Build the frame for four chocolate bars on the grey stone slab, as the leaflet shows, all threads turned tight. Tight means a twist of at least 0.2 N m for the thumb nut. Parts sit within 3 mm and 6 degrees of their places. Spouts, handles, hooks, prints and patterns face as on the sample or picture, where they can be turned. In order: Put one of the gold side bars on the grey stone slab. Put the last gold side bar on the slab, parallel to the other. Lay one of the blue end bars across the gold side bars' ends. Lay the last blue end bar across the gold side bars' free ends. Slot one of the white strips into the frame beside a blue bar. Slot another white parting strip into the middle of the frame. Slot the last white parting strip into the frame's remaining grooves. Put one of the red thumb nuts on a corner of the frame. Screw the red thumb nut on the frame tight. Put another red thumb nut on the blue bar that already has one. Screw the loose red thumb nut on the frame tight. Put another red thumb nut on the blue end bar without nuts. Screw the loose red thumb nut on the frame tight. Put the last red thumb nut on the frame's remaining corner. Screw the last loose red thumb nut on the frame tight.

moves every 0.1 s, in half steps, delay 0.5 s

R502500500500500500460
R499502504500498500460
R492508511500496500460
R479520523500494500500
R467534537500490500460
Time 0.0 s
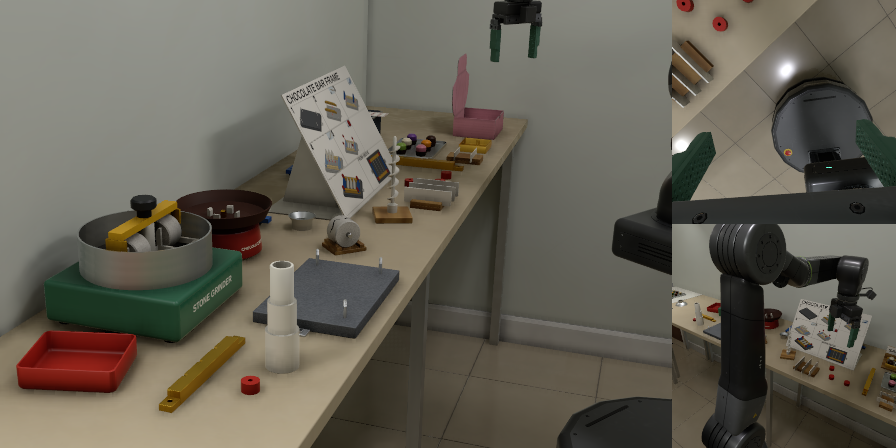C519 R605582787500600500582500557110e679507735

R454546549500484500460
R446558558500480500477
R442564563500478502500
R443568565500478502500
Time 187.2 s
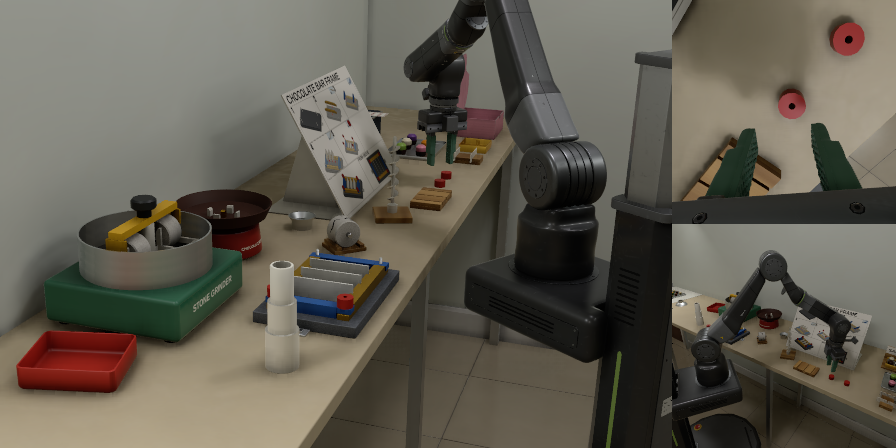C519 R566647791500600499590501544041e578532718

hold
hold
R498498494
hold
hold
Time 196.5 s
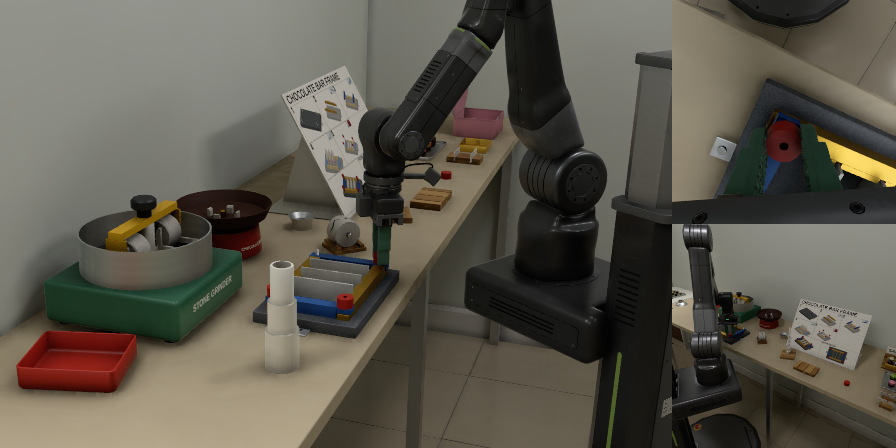C519 R522649635500600500520500402025e571511638

R501500502500612500500
R501500502500612500500
R501500502500612500500
R501500502500612500500
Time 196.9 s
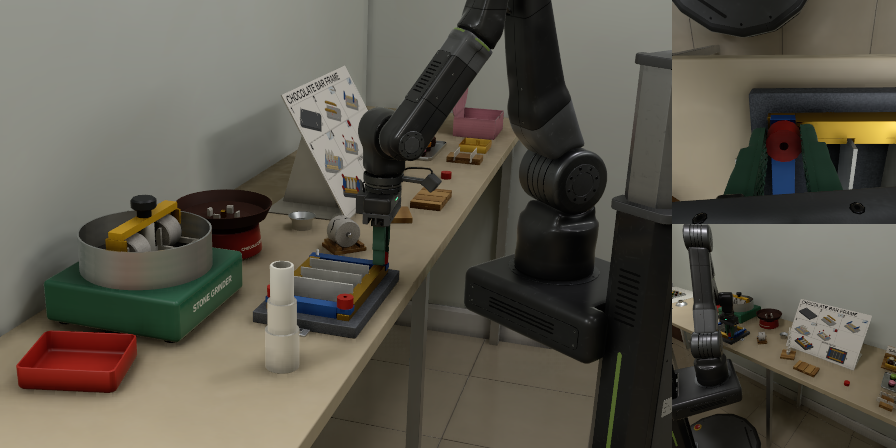C519 R522649635500600500456500410025e571512638

R501500502500612500500
R501500502500612500500
R501500502500612500500
R501500502500612500500
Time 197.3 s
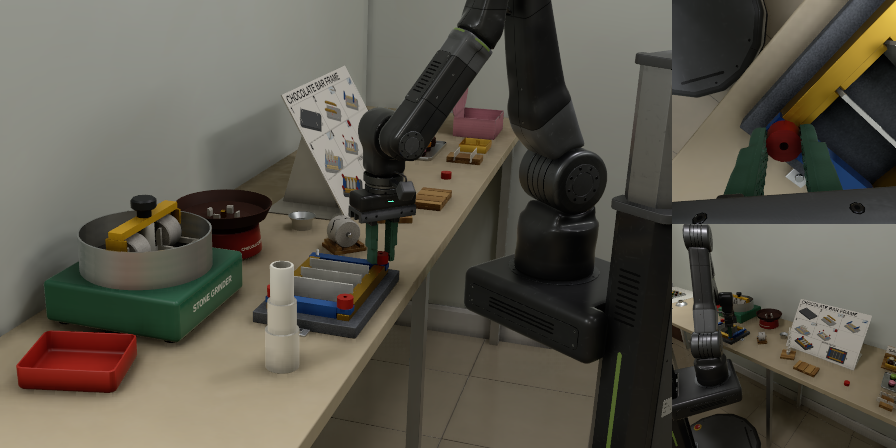C519 R522649635500600500404500473024e571512638

R501500502500612500500
R501500502500612500500
R501500502500612500500
R501500502500612500500
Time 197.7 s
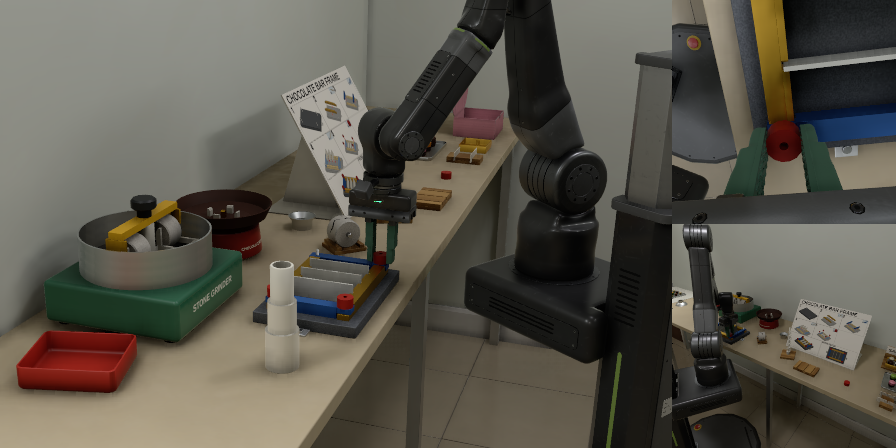C519 R522649635500600500415500553024e571512638

R501500502498612501500
R501500502498612501500
R501500502500612500500
R501500502500612500500
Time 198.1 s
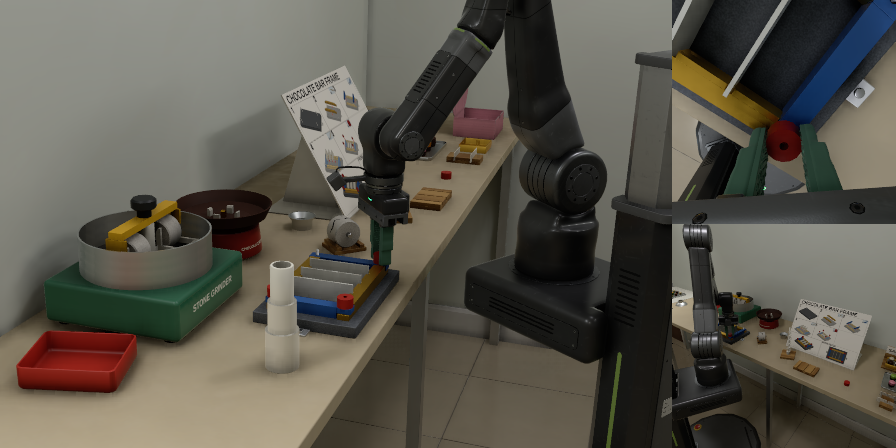C519 R523649635500600500483500599024e571512638

R501500502498612501500
R501500502498612501500
R501500502500612500500
R501500502498612501500
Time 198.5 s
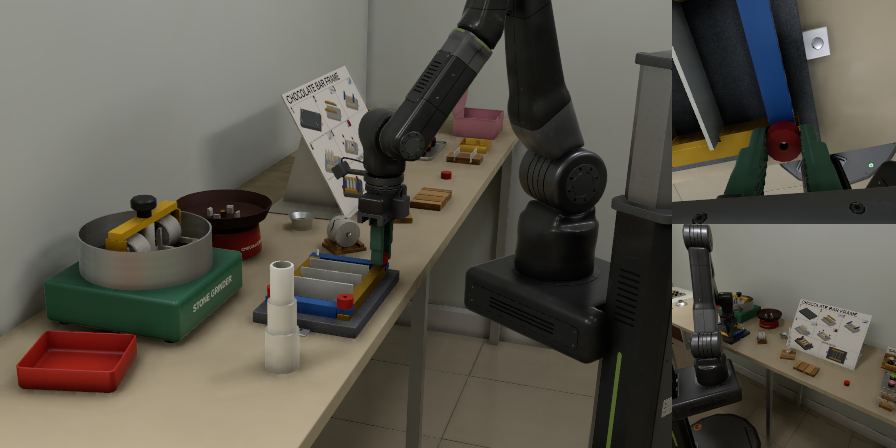C519 R523649635500600500562500579024e571512638

R501500502498612501500
R501500502500612500500
R501500502500604500510
R501500502500564500500
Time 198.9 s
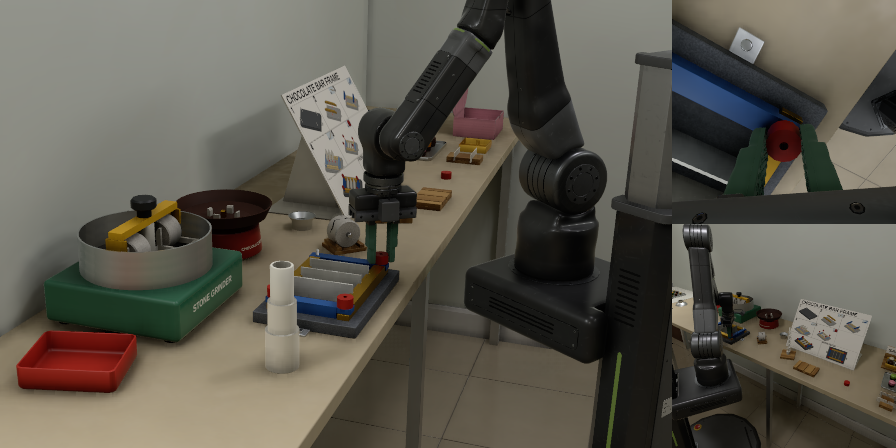C519 R522649635500600500600500507024e571512638

R501500502500522500500
R501500502500504500500
hold
R501498502
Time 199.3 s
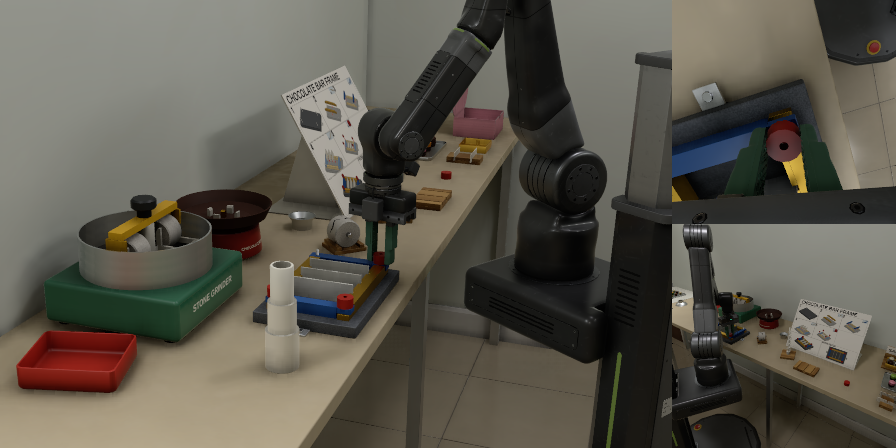C519 R522649635500600500572500431024e571512638

R501498502500492500500
R501498502500452500500
R501500502500412500500
R503500501500392500500
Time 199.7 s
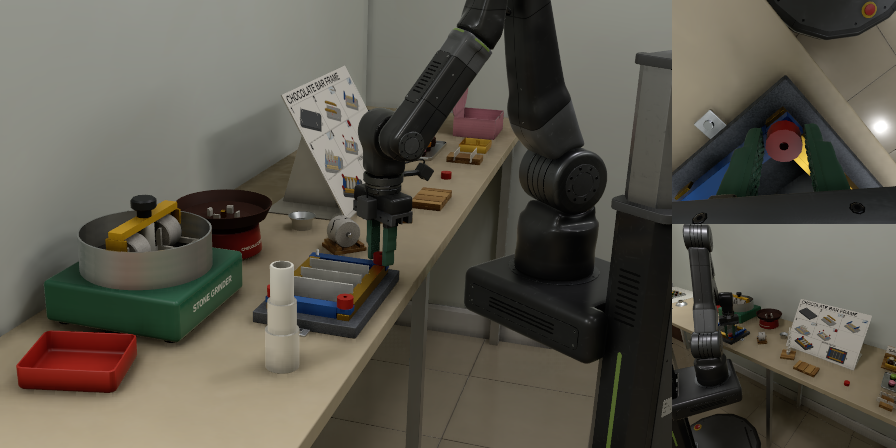C519 R522649635500600500557500418034e571512638

R503500501500388500500
R501498502498388501500
R501498502498388501500
R501500502500388500500
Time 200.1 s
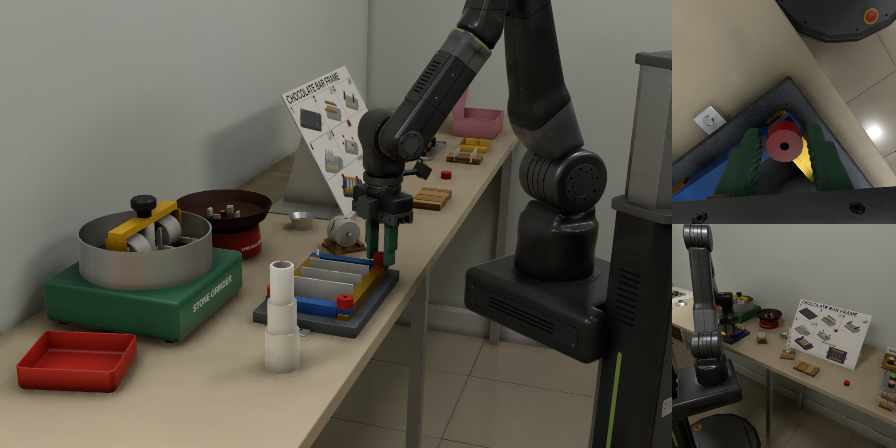C519 R522649635500600500575500434034e571512638

R501500502500388500500
R501500502500388500500
R501498502500388500500
R501498502500388500500
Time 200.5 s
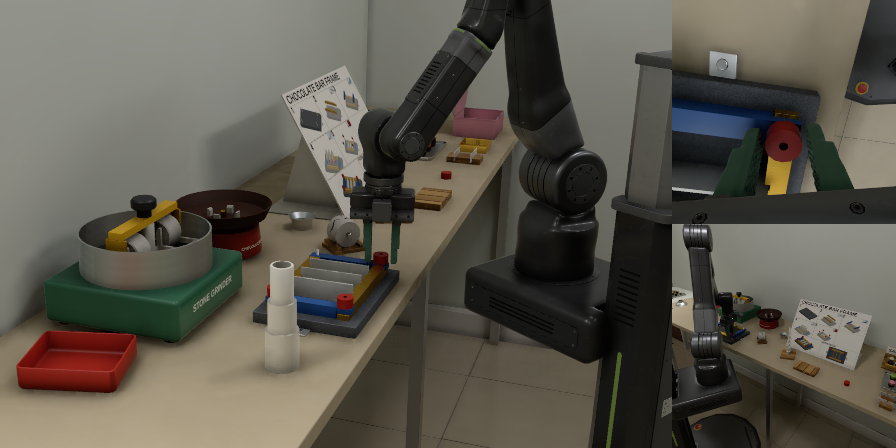C519 R522649635500600500599500512034e571511638

R501500502500390500500
R501500502500390500500
R502500499500388500500
R503498501501388502500
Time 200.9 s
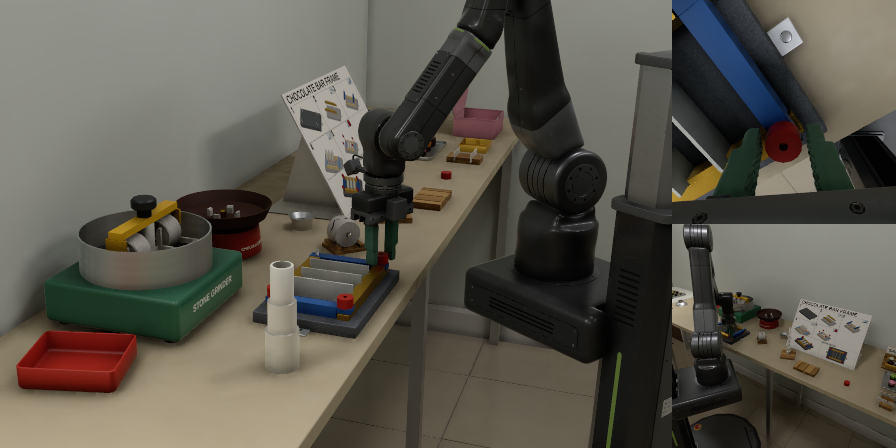C519 R523649635500600500558500582034e571512638

R501498502501388502500
R501498502500388500500
R501500502500388500500
R501500502500388500500
